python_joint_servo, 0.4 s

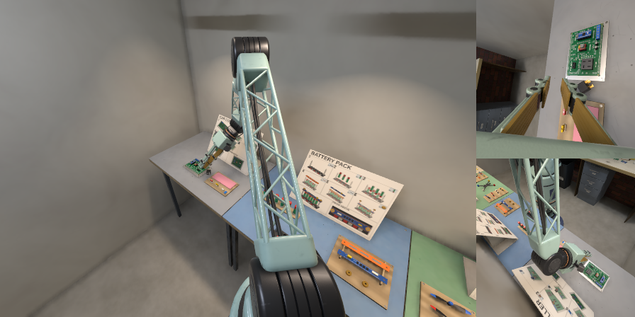R joints 44 57 92 53 58 -76, 762 -381 106, 34 61 -72, -1 -76 -65, 29. Torso joints 191. Base. Camera 36 144 833, 51 -60 -62, -76 -65 0
arm.servo_j([0.761, 1.003, 1.605, 0.924, 1.010, -1.320])
arm.gripper.move(0.029)
torso.move(0.191)
base.move(0.000, 0.000, 0.000)

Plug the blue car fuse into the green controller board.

arm.servo_j([0.853, 1.016, 1.749, 1.144, 1.070, -1.146])
